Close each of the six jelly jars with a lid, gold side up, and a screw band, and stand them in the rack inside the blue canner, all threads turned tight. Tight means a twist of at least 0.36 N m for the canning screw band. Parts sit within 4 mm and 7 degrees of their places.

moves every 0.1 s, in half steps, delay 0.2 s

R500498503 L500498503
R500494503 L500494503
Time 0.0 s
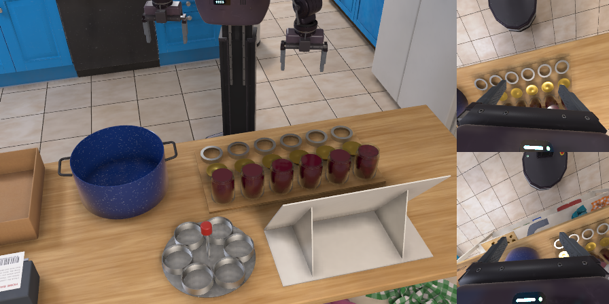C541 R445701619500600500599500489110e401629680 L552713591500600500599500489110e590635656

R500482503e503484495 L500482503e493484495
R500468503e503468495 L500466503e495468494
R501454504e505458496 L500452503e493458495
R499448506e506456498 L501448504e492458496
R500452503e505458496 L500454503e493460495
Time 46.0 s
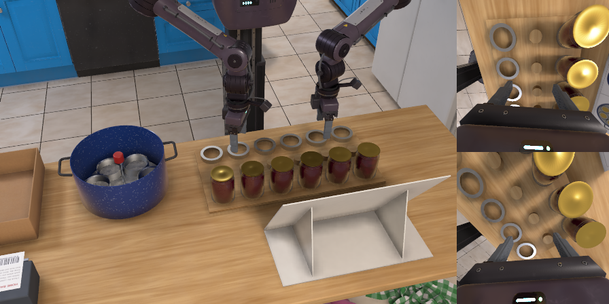C541 R499749548500600500478500402084e441641575 L566750562500600500518500402084e618657608

R438538544500440500500e441542526 L438538544501418502500e460502475
R453530534500454500500e456538522 L456528535501438502500e465498479
R469522525500468500500e471526515 L471520525500458500500e477510487
R484512515500480500500e486512508 L484512515498474501500
R493504511500490503500 L493506508498486501500
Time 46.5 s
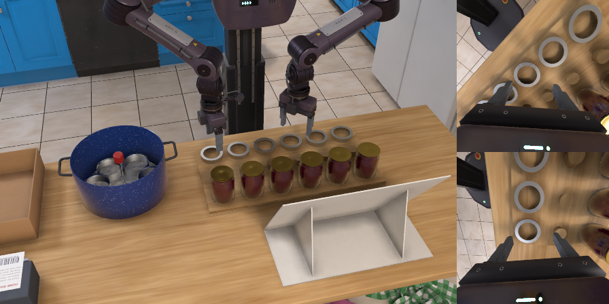C541 R480760560501600500538500408084e421651582 L547759574500600500584500446084e609663603

R498500507500496503500 L499502506501492502500
hold
L500498503500500500500
hold
hold
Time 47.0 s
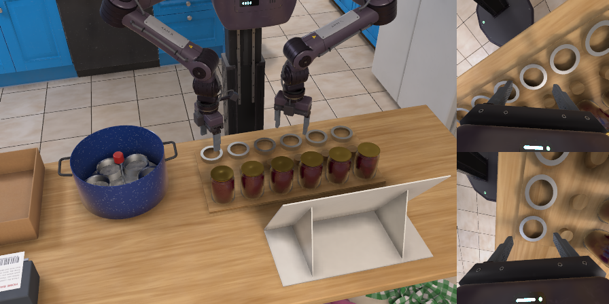C541 R478761562500600500547500412084e419652584 L545762576500600500591500459084e608665602

R501498502
L504500502
R504498502 L505500503
R505498503 L505500503
hold
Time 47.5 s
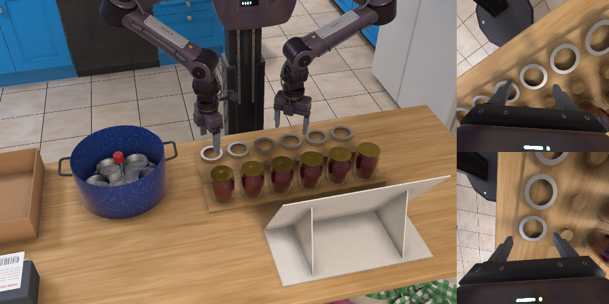C541 R478761562500600500547500412084e419652584 L545761576500600500591500458084e608665602

hold
R501498502
R501500502 L501500502
R501512502 L502512503
R502526503 L502526503
R502548503 L501548504
R502562503499500498500e514540492 L501562504e492520499
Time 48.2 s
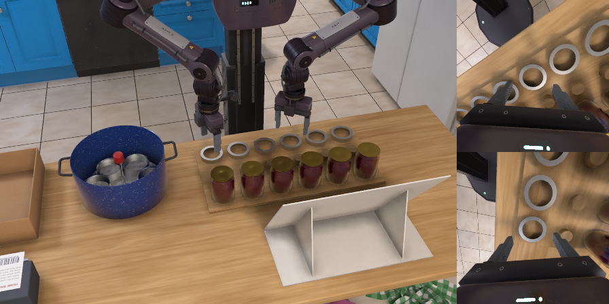C541 R478763562500600500547500412084e420653583 L545763576500600500591500458084e608666602

R501554504e506544498 L502554503e490526500
R500534503500500500476e506532498 L501534502500500500476e493522501
R500516503 L500516503
hold
L502498503
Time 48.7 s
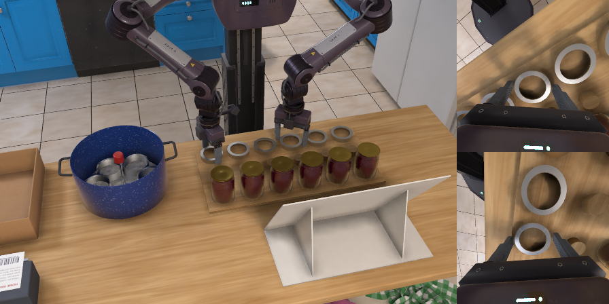C541 R478776562500600500547500412084e422661582 L545776576500600501591500458084e606673602

hold
hold
hold
hold
R501496502 L501496502
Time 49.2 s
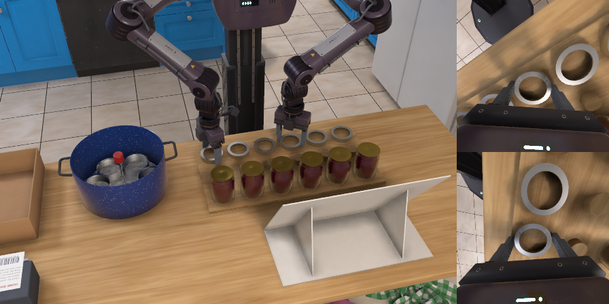C541 R478776562500600500547500412073e422662582 L545776576500600500591500458073e606673602

R503486500 L501486502
R503470498 L502470499
R503444495 L503446495
R504420489 L506422488
R506404475 L507404474e502440493
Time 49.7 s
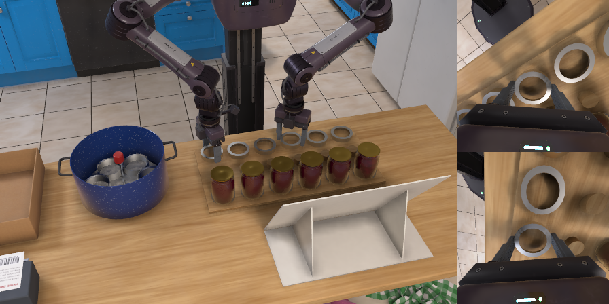C541 R479773562500600500547500412073e422660582 L545773576500600500591500458073e606671602

R509400457 L509400457e493416488
R515414432 L514414430500500500500e480412488
R519436411 L519436411e463426486
R524462395 L522464396e454452483
R524484389 L524486389e443482479
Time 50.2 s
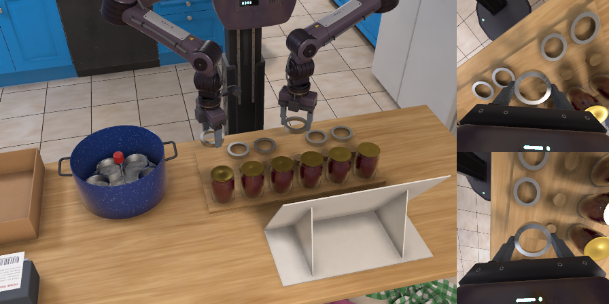C541 R481750551500600500547500412073e421650583 L548750565500600500591500458073e606653601

R525496393 L524496392
R521500404 L521498404
R515504429 L515504432
R511508456 L511508459
R505510481 L506510482
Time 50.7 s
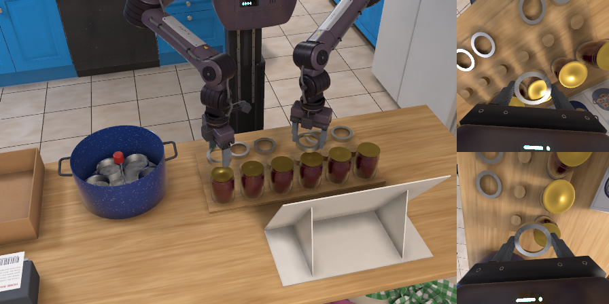C541 R487745522500600501547501412073e440648574 L554745536500600501591501458073e591648595

R502508496 L503510498
L501506504
hold
L502500503
hold
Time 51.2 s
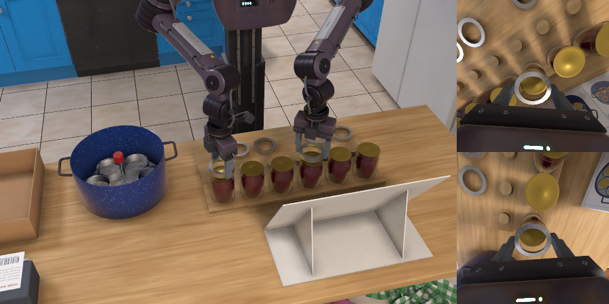C541 R488747515500600500547500412073e446651572 L555747529500600500591500458073e585652594

hold
hold
L502498506
R501498507 L501498507
hold
hold
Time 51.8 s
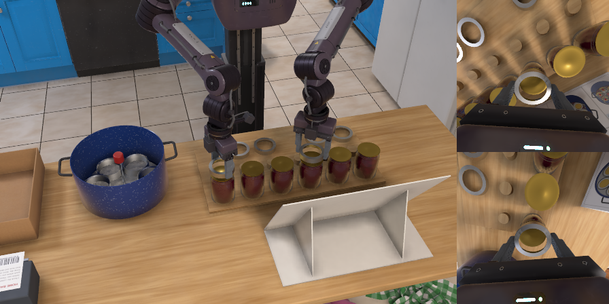C541 R488748515500600500547500412073e446651572 L555748529500600500591500458073e585652594

hold
R500508503 L504508505
R500518503 L505516503
R501522504 L504522502
R502522503 L502522503
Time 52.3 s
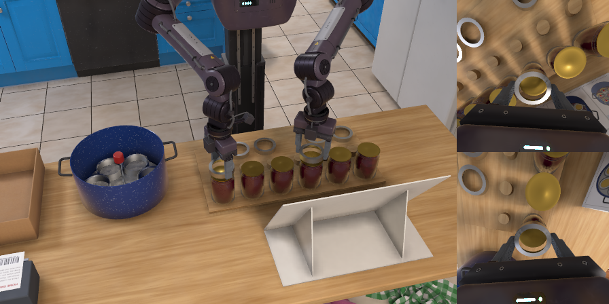C541 R488749516500600500547500412073e446651572 L555749530500600500591500458073e585652594

R501518504 L502518506
R500510503 L504510505
hold
hold
R500504503500510500500 L502504503500510500500
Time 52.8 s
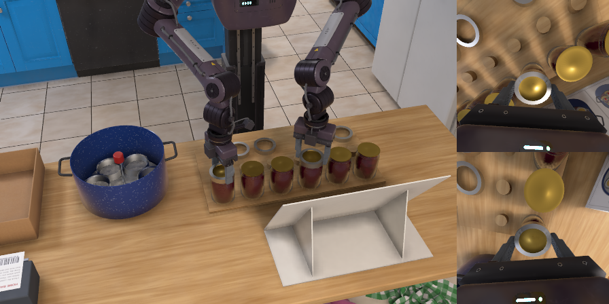C541 R488753516500600500547500412073e447654571 L555753529500600500591500458073e584655593

R500504503500522500500 L502504503500524500500
R500504503500542500500 L502504503499544498500
R500504503500564500500 L502504503499562498500
R500504503500586500500 L502504503500584500500
R500504503500600500500 L502506503499600498500e487498500
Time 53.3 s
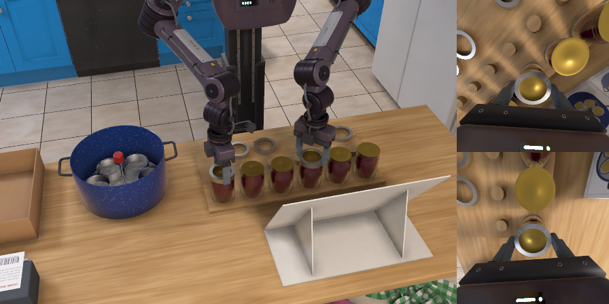C541 R488753516500600500526500403073e447655571 L555753529500600500578500438073e584655593

R501504504500606500500 L501506504499608498500e492506499
R501504504500610500500e504512499 L501506504500608500500e492508496
R501504504500610500500 L501506504500610500500e493510498
R499504506500610500500e507506499 L501506504500610500500e493510498
R499506506502610499500 L501506504500610500500e493510498
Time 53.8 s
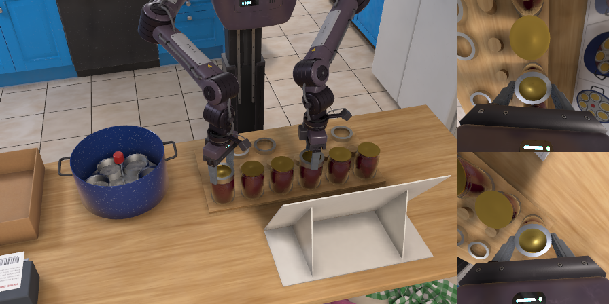C541 R488754516500600500436500423073e446659572 L555753529500600500495500400073e583653593

R501506504502610499500e510506500 L501506504500612500500e493510498
R501504504500610500500e510498500 L502506506500610500500
R501506504502610499500 L502506506500610500500e494506499
R501506504502612499500e509504498 L502506506500610500500e496516498
R501504504500610500500 L502506506500610500500e498510497
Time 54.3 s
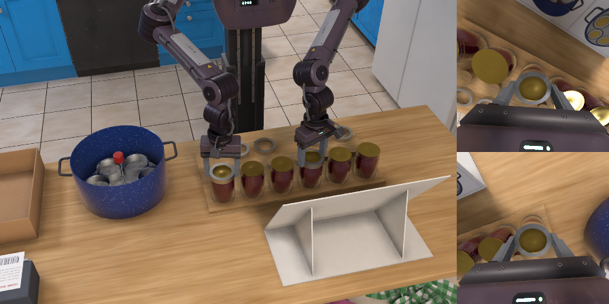C541 R488754515500600500401500516073e446660572 L555754529500600500412500453073e582652593

R501504504500610500500e507504499 L502506506500610500500e493506498
R501504504500610497500e504504499 L502506506500610500500e496510498
R501504504500610500500e507506499 L502506506500610500500e493510498
R501506504500610500500e509508498 L502506506500610500500e493512501
R501504504500610500500 L502506506500610500500e493510498
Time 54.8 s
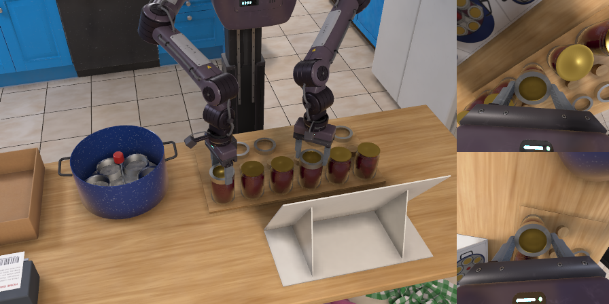C541 R488754516500600500463500593073e446660572 L555754529500600499414500552073e583653593

R501504504500606500500e509504498 L502506506500606500500e492508499
R501504504500592500500 L502504506499592498500e493508501
R501502504500574500500e509504498 L502504506499574498500
R501502504500552500500e510500497 L504502505500552500500
R501500504500532500511 L504502505500532500512
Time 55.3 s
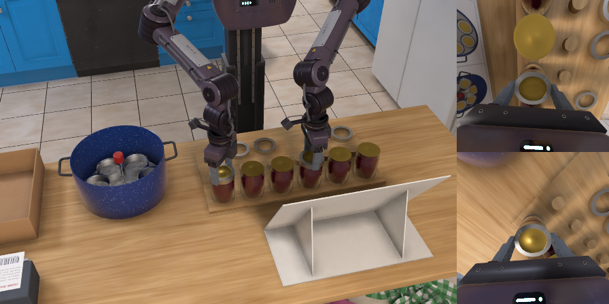C541 R488754516500600500553500585073e446660572 L555754529500600499491501600073e583653593

R501500504500516500500 L504500505500516500500
hold
R501500504500502500500 L504500505
hold
hold
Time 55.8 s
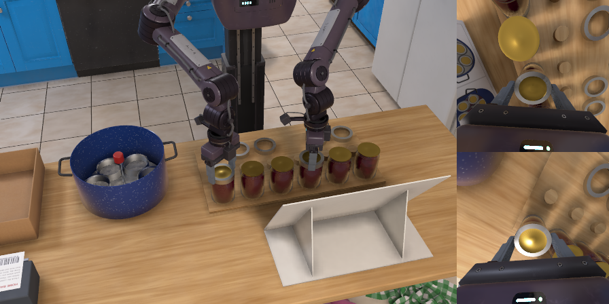C541 R488754516500600500569500572081e446660572 L555754530500600500512500599082e583651593

R501494504 L501496504
R501486504e510492497 L501486504
R501474504500498500500e510476497 L502474506500498500500
R502462509500490500500e506466498 L503464510500488500500
R504458515500476500500 L505460516500474500500
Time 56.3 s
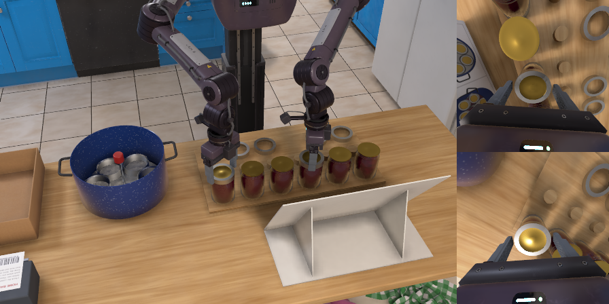C541 R488753516500600500569500572084e445659572 L555753530500600500511500599085e583650594

R508472527500446500500 L508472527500446500500
R509488537500418500500 L510490538500418500500
R511496543500400500500 L512498544500400500500
R513498546500390500500 L512500547500390500500
R513498548498388501500 L513500548500388500500
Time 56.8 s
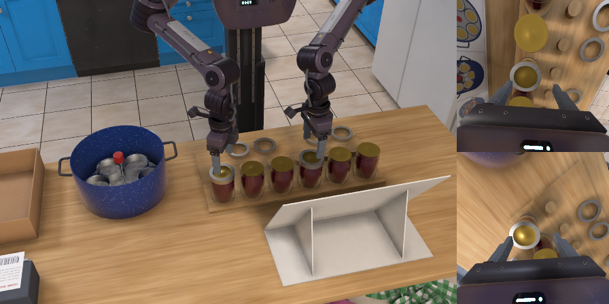C541 R489746521500600500527500596084e442651573 L557746536500600500463500593085e591647595

R511498550498388501500 L513500548501388502500
R511498550500390500500 L513498548501390502500
R512500547500392500500e502476503 L512500547500392500500e531510516
R510502545500392500500e505474503 L510502545500392500500e526498513
R510502545500392500500e507478502 L510502545500392500500e524496514
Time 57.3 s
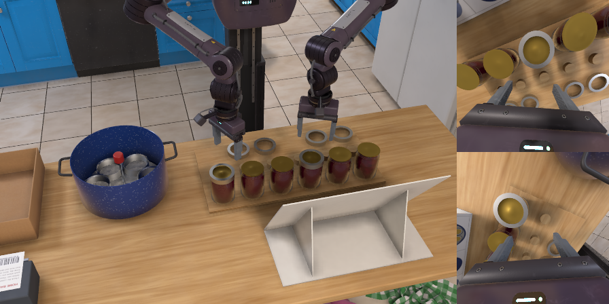C541 R492746533500600500437500578084e438646575 L560746547500600500403500524085e606653600

R512506547500392500500e508480501 L512506547500390500500e520492515
R512510547500390500500e507490499 L512512547500388500500e522500515
R510514548500388500500e500508497 L512514547501388502500e521502517
R510518548500386500500e500508497 L510518548501386502500e522512518
R512520547500386500500e502514496 L510522548500386500500e523526520
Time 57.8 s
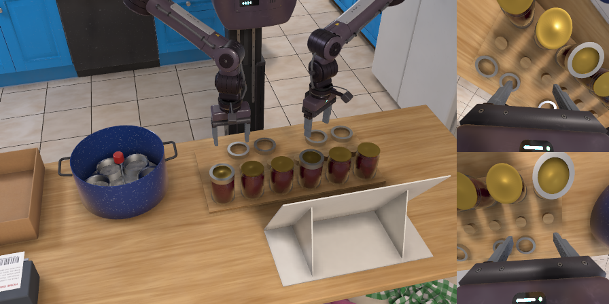C541 R495748546500600500403500474084e439639576 L563748560500600499438500421085e614652605

R512522547500388500500e506512495 L511526550500386500500
R510528548500388500500e505522493 L513528548500386500500
R512530547500388500500e509520493 L510530545501388502500
R510530545500396500500e512518493 L509530544501398502500
R510526538500408500500e505536493 L508526539500410500500
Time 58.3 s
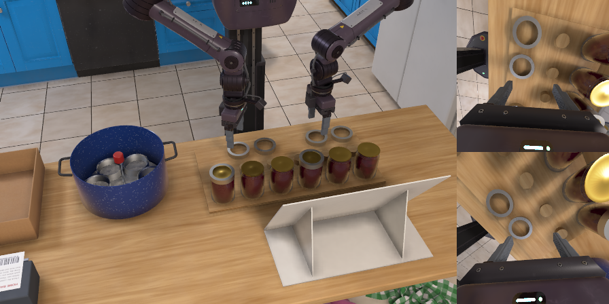C541 R499755559500600500477500403084e439643575 L566755573500600499541499409085e622658611

R505520529500430500500e499536496 L506520531500430500500
R503514520500454500500e505518496 L503512520500452500500
R503508513500472500500 L502506512500470500500
R502502509500484500500 L501504507500484500500
R499500506
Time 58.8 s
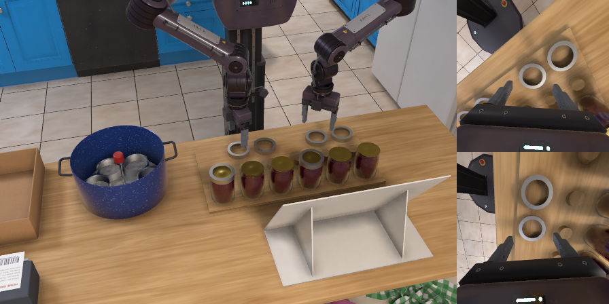C541 R501761567500600500543500410084e440649574 L568761581500600499589500454085e626666616

hold
L500498503
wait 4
R497500500 L497500500
hold
hold
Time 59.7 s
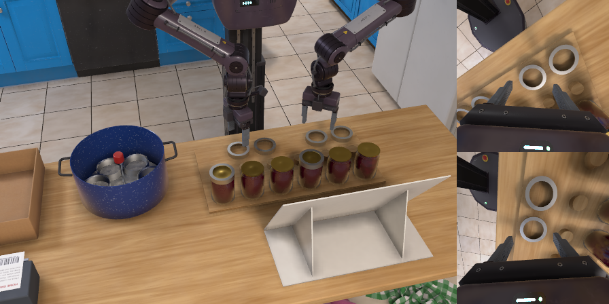C541 R501761567500600500547500412084e440649574 L568761581500600499591500458085e627666617

hold
R501512502 L500510503
R501528502e505532496 L500526503
R500548503e502550496 L500548503
R498562501 L500562503
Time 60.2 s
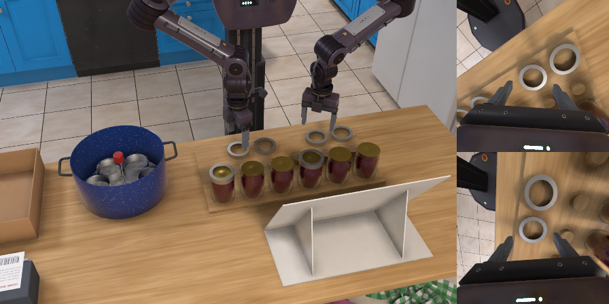C541 R501764567500600500547500412084e440650573 L567763581500600499591500458085e626667616

R498554501 L500554503
R500534503499500498476 L500536503500500500476
R502514503 L500516503
R500504503
hold
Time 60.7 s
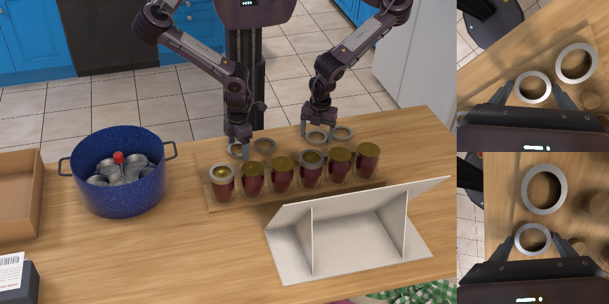C541 R501776567500600500547500412084e442660573 L568776581500600500591500458085e624673616

hold
hold
R500496500 L500496500
R500486500 L500486500
R500470497 L500470497
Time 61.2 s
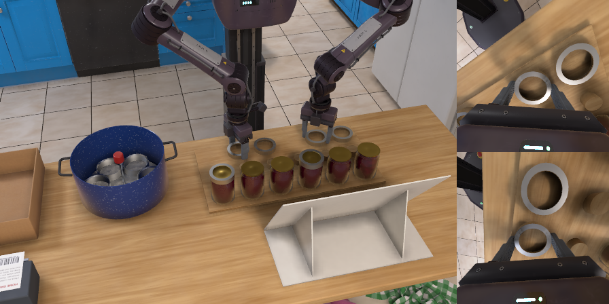C541 R501777567500600500547500412073e442661573 L568776581500600500591500458073e624674616

R501444494 L501444494
R501420489 L503420488
R505404473 L505406473e500436487
R508400455 L508400455e489410476
R512414432 L514414430e472408471
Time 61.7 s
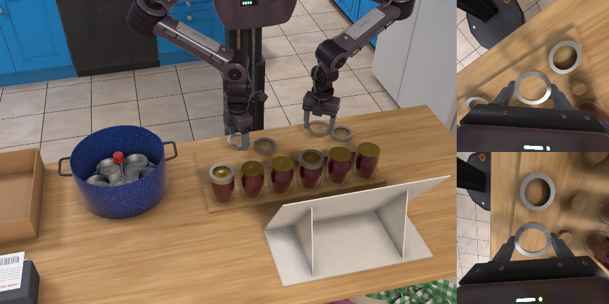C541 R501762564501600500547499412073e439654574 L568762578500600500591500458073e626669616

R518436410 L519436411e464428470
R522464396 L522462396e454464465
R524484389 L524484389e444494458
R524496395 L522498393e437506456
R521500404 L520500403
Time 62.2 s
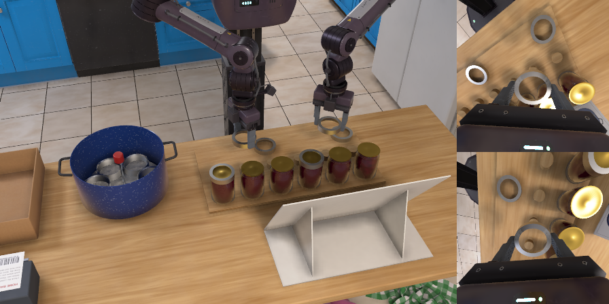C541 R506745541500600500547500412073e444644573 L573745555500600501591500458073e619649609

R515504429 L514504430
R508508455 L509508457
R502510480 L504510482
R499508496 L500510497
R498506501
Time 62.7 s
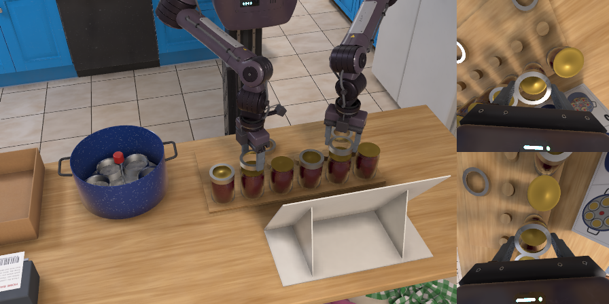C541 R510746520501600500547500412073e460647570 L577746534500600500591500458073e605651600

hold
L500500503
hold
R498498504
hold
